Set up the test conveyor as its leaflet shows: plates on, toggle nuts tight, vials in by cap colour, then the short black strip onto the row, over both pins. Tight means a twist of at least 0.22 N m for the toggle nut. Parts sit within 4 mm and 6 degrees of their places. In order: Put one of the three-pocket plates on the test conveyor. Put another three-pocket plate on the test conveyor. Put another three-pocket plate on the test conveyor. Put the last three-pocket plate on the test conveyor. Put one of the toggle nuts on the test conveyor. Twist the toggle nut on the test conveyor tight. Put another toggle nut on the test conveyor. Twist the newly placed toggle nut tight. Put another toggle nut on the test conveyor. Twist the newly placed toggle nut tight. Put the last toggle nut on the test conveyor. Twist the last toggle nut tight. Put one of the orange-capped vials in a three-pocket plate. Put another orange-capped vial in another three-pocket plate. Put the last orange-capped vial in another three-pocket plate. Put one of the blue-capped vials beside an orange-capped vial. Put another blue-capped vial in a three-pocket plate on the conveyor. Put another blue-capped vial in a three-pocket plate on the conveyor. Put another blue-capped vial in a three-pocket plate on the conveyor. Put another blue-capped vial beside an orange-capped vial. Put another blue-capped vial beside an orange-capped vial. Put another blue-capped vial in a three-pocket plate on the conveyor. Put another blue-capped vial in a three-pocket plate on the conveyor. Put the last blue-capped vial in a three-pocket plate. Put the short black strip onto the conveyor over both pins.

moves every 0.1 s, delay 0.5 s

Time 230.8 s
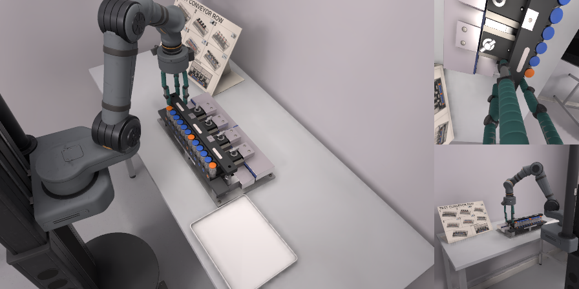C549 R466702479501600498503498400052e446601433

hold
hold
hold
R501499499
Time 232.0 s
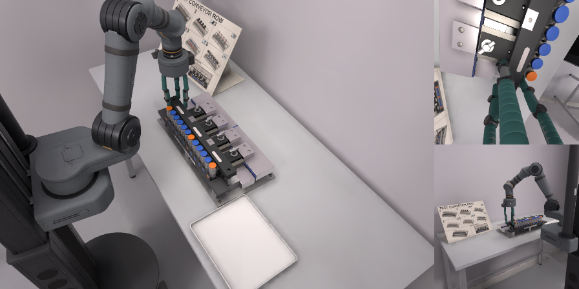C549 R466705479501600497503497400052e446602434

hold
hold
R501502499500500500510
R501502499500500500506
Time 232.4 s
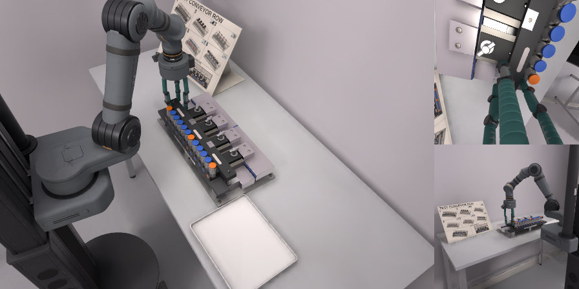C549 R466708479501600497503497400052e447603436

hold
hold
hold
hold
hold
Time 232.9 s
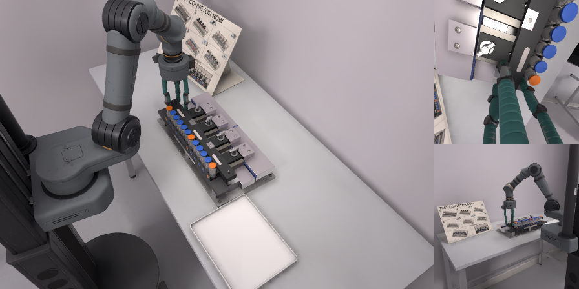C549 R467708479501600498503498400053e447603436

hold
R499500501
hold
hold
